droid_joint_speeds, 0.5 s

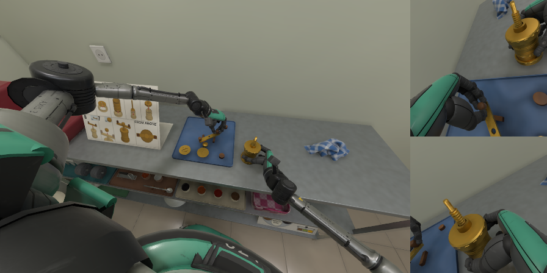R joints 29 39 -67 102 -27 -34 148, 495 -6 43, 36 79 -49, 91 -42 0, 52, tips 15 10 125, 24 77 126, 6 78 126, -10 41 64, -21 39 58. L joints 91 49 -114 91 88 -27 -1, 543 167 70, 1 0 -100, -73 68 0, 6, tips 15 -33 124, 24 -57 125, 6 -53 124, -10 -43 56, -22 -42 51. Torso joints 308. Base. Head 23 46. Camera 101 32 561, 59 27 -76, 39 -92 -2

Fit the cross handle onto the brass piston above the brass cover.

[0.00, 0.01, 0.00, 0.01, 0.01, -0.01, -0.01, 0.49, 0.000, 0.000, 0.000, 0.000, 0.000, 0.000, 0.000, 0.000, 0.000, 0.000, 0.000, 0.000, 0.000, 0.000, 0.000, -0.48, -0.11, 0.73, -0.44, 0.76, -0.75, -1.82, 1.00, 0.000, 0.000, 0.000, 0.000, 0.000, 0.000, 0.000, 0.000, 0.000, 0.000, 0.000, 0.000, 0.000, 0.000, 0.000, -0.003, 0.000, 0.000, 0.000, 0.00, 0.00]
